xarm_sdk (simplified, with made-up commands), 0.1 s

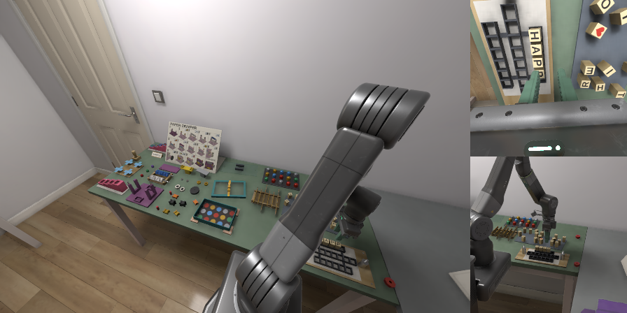R 373 -269 90, 0 0 -100, 100 4 0, 27. Base. Camera -88 28 751, 75 27 -60, 34 -94 0
arm.set_servo_cartesian([373.4, -268.9, 89.5, 179.9, 0.0, 92.4])
arm.set_gripper_position(208)
base.move(0.0, 0.0, 0.0)

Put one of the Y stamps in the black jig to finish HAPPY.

arm.set_servo_cartesian([416.9, -241.6, 91.9, 180.0, -0.1, 100.4])
base.move(-0.1, 0.1, 0.0)
